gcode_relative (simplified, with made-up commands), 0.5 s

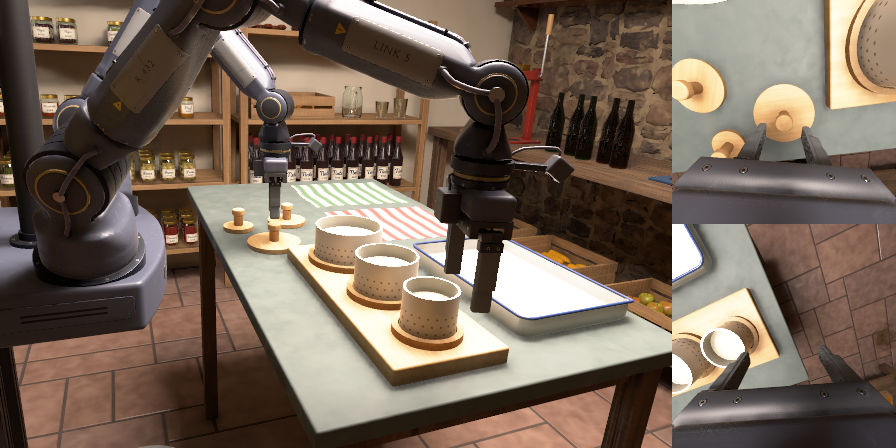R 493 -516 163, 0 0 -100, -30 -95 0, 98. L 421 86 85, 0 0 -100, -22 -98 0, 50. Base. Camera 117 -999 417, 37 88 -31, 93 -37 5

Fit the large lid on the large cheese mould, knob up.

T2 G91 G1 X0.9 Y-0.1 Z-19.8
